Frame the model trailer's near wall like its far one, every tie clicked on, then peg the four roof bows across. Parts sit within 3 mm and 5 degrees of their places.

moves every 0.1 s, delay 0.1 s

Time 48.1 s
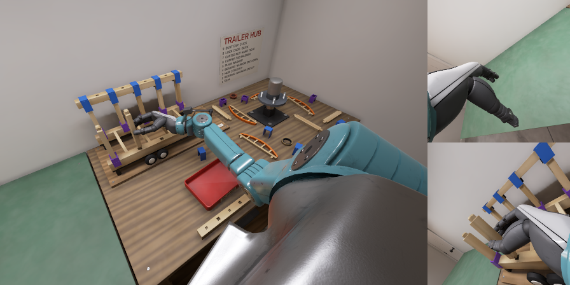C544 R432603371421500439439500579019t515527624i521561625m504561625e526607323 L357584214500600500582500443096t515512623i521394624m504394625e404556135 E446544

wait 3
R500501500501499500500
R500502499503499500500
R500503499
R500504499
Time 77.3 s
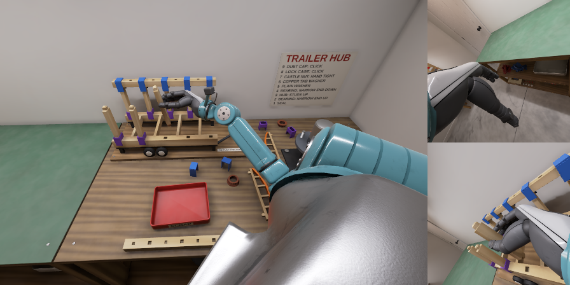C544 R454589387401500487487505599020t515527624i521561625m504562625e545611313 L357584214500600500582500443096t515512623i521394624m504394625e404556135 E446544

R499520496502504505500
R501513499
R500506499
hold
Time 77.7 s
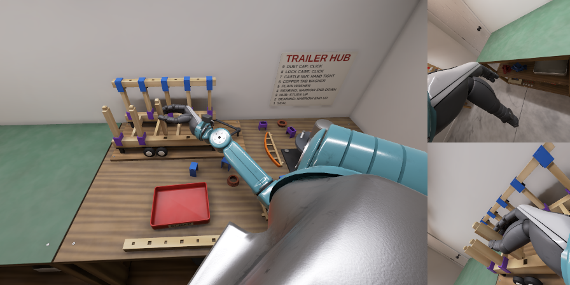C544 R453597384401491496496500600020t515527624i521561625m504562625e544615305 L357584214500600500582500443096t515512623i521394624m504394625e403556135 E446544

R500500500
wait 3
Rt502520494i499484494
hold
hold
R499501499499501501500
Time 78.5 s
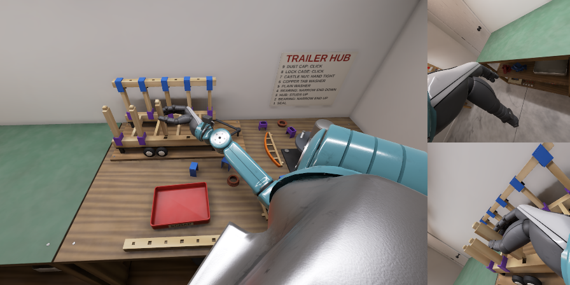C544 R453598384400491496496500600020t515527624i521561625m504562625e544615305 L357584214500600500582500443096t515512623i521394624m504394625e404556135 E446544

R498502498497503503500
R498504498496503503500
R499505499e501500498
R500506500
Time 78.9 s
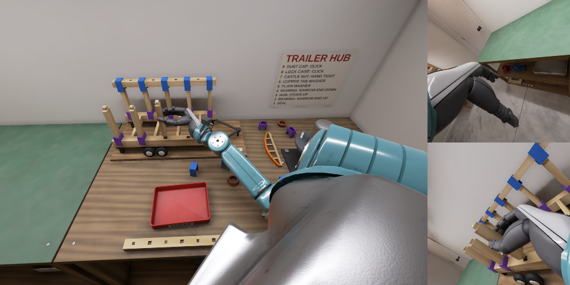C544 R453599384401488500499504600020t515527624i521561625m504562625e543616303 L357584214500600500582500443096t515512623i521394624m504394625e404556135 E446544

R501506500
R501505500
R500505500
R500506500
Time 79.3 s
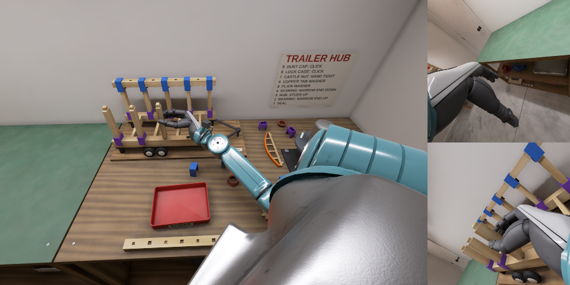C544 R453601384401488500499504600020t515527624i521561625m504562625e544615303 L356584214500600500582500443096t515512623i521394624m504394625e404556135 E446544

R500506500
R500504500
hold
hold
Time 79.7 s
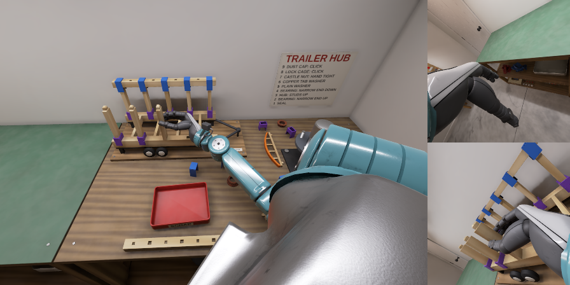C544 R453603384401487500499504600020t515527624i521561625m504562625e543616302 L356584214500600500582500443096t515512623i521394624m504394625e404557135 E446544

R500501500t501516496i499488496m501495499
Rt500505499i500496499m500498500
Rt500499500i500501500m500501500
R500500500t500499500i500501500
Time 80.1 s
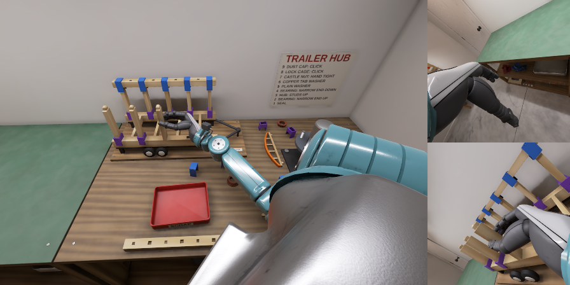C544 R453603384401488500499504600021t515526625i521561626m504563625e543616302 L356584214500600500582500443096t515512623i521394624m504394625e404557135 E446544

Rt500499500i500502500m500502500
R501500500t500498500i500502500m500503500
R509501500t500495500i500507500m500506500
R518502500t500491500i500513500m500511500
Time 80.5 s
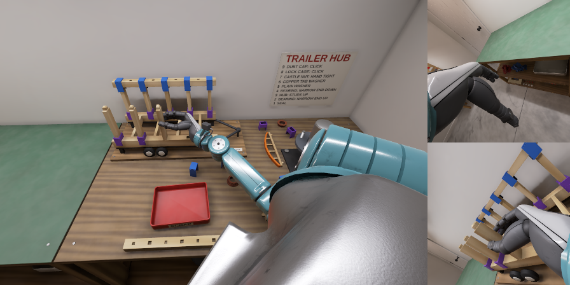C544 R453603383401488499499504600026t515524625i521564626m504566625e544616302 L357584214500600500582500443096t515512623i521394624m504394625e404556135 E446544

R522502500t500494500
R521502500
R512501500
R504501500m500501500
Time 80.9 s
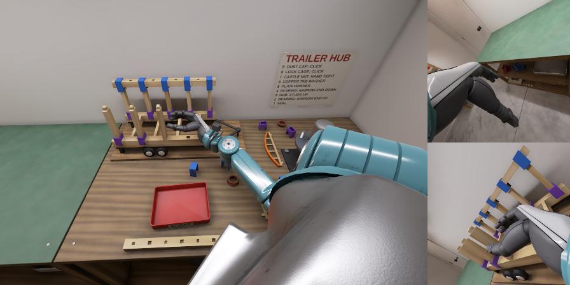C544 R462604384401488500499504600044t515517625i522576626m504576625e547616299 L356584214500600500582500443096t515512623i521394624m504394625e404556135 E446544

hold
hold
hold
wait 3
R509498502501498495500t500496500i500504500m500504500
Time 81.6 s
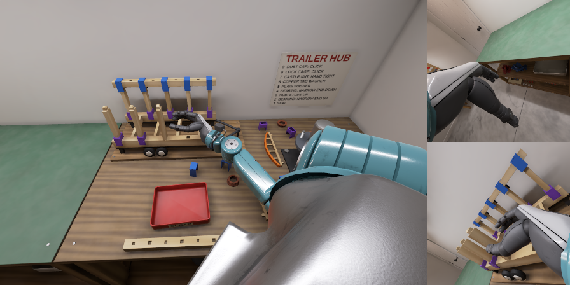C544 R462604384401488500499504600045t515517625i522577626m504576625e547616298 L356584214500600500582500443096t515512623i521394624m504394625e404556135 E446544

R519495504501496489500t500493500i500507500m500507500
R535490506502492480500
R547487508503490472500
R553486508501491467500
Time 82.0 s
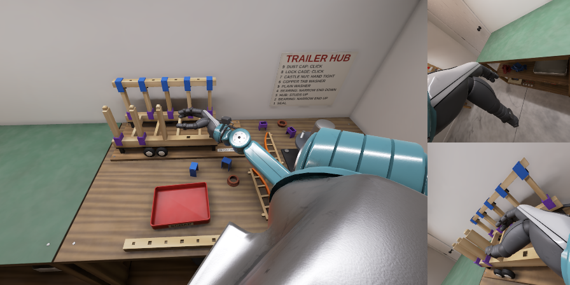C544 R470603385400504493493503600056t515512625i522582626m504582625e562608306 L357584214500600500582500443096t515512623i521394624m504394625e404556135 E446544

R553489506498495466500
R550494502494503467500
R547500500491513470500
R544505501490522475500
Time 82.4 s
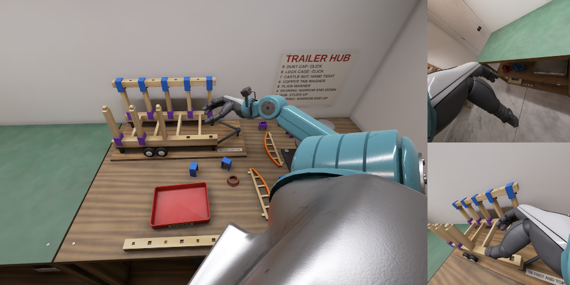C544 R495600387417554488493512599058t515510625i522583626m504583625e587582315 L356584214500600500582500443096t515512623i521394624m504394625e404556135 E446544

R541509504490528480500
R537513509491533486500
R533516511493536490500
R531517512493538493500
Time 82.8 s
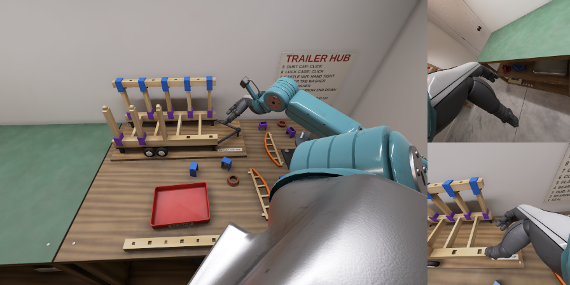C544 R513605391434574511538521590058t515510625i522584626m504583625e587582315 L356584214500600500582500443096t515512623i521394624m504394625e404556135 E446544

R530517514494538494500
R531518518495538494500e486502519
R534519521497539495500e484500521
R537519526499539496500e482500521
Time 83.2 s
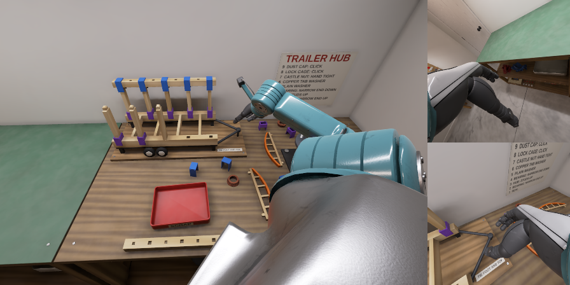C544 R525611397451580534577522560058t515510625i522584626m504583625e583583320 L357584214500600500582500443096t515512623i521394624m504394625e404557135 E446544

R538518530501538497500e479501522
R537519531502537497500e475501524
R534520529502534497500e473502523
R525522522501525498500e475504517
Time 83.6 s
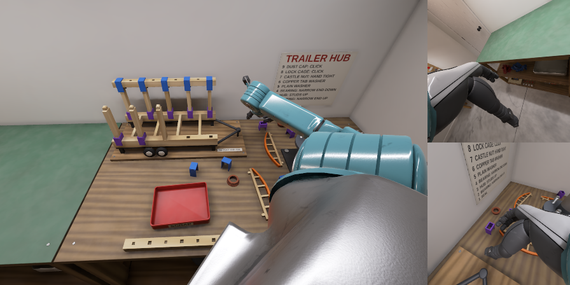C544 R542619410480582554598518509058t515510625i522584626m504583625e575583329 L357584214500600500582500443096t515512623i521394624m504394625e404557135 E446544

R515523513501516499500e481506510
R507520505
R502514501500502499500
R499507500
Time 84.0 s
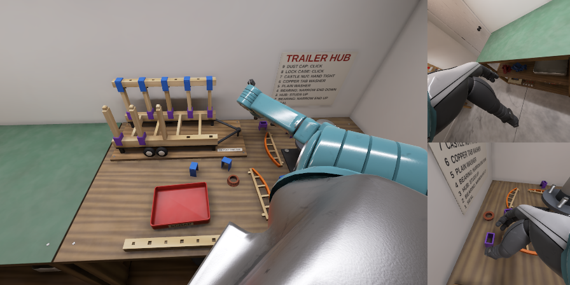C544 R550628417497581558597516483058t515510625i522584626m504583625e566585333 L357584214500600500582500443096t515512623i521394624m504394625e404556135 E446544

R499503500
hold
hold
hold
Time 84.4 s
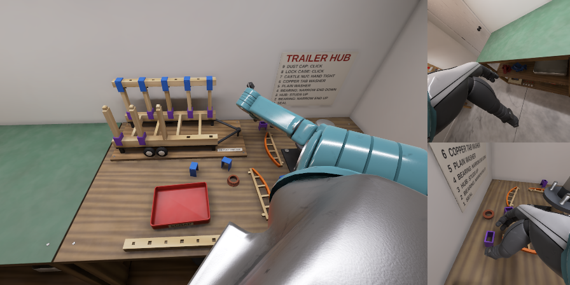C544 R550630417498581558597515483058t515510625i522584626m504583625e566585334 L357584214500600500582500443096t515512623i521394624m504394625e404556135 E446544

R502503502500493501500t500507500i500496500m500495500
R505507504501486501500
R506510506501484500500i500496500m500495500
R503513508500486500500t500504500i500495500m500495500
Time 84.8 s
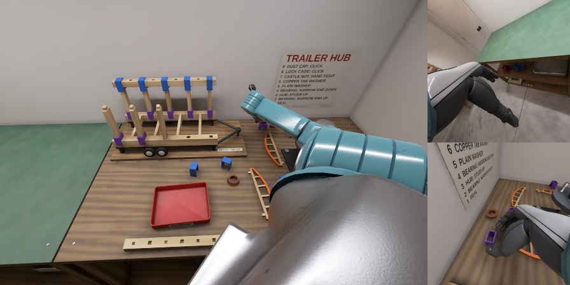C544 R551632418489581558599516496049t515516625i522580626m504579625e569585332 L357584214500600500582500443096t515512623i521394624m504394625e404556135 E446544

R501512508500491500500t500504500i500495500m500495500
R499509506t500504500i500494500m500495500
R499505503t500504500i500494500m500495500
Rt500504500i500494500m500495500
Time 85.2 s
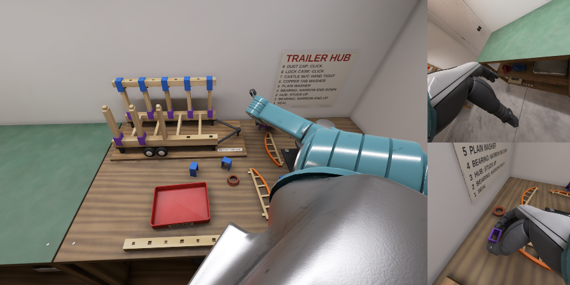C544 R551636421483581556599516507039t515520625i521574626m504573625e571585330 L357584214500600500582500443096t515512623i521394624m504394625e404556135 E446544

Rt500505500i500493500m500495500
Rt500505500i500493500m500495500
Rt500505500i500493500m500495500
Rt500505499i499496499m500499499
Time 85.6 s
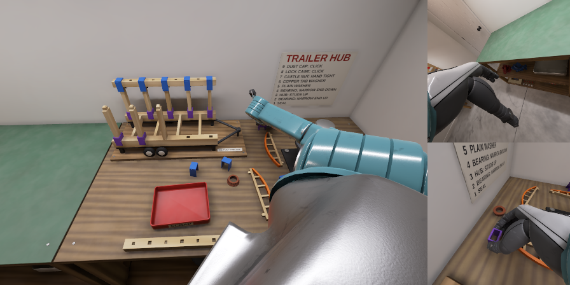C544 R551636421483581557599516507029t515523625i522567626m504568626e570585330 L357584214500600500582500443096t515512623i521394624m504394625e404556135 E446544

Rt501513496i499493497m500497498
Rt502520494i499489496m500495498
Rt502521494i500487496m500494498
Rm500493498
